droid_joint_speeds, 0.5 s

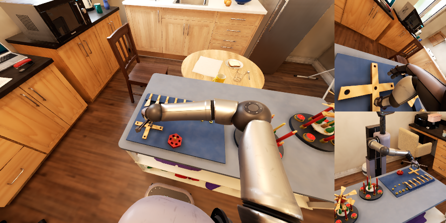R joints 96 6 72 100 -122 -51 66, 428 192 66, -1 0 -100, 72 70 -1, 60, tips 13 3 105, 20 75 106, 5 76 105, -9 34 55. Torso joints 744. Base. Camera 123 17 607, 58 13 -81, 23 -97 0

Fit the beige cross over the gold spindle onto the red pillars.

[-0.04, -0.02, -0.04, -0.01, -0.08, 0.01, 0.04, 0.26, 0.000, 0.000, 0.000, 0.000, 0.000, 0.000, 0.000, 0.000, 0.000, 0.000, 0.000, 0.000, 0.000, 0.000, 0.000, 0.000]
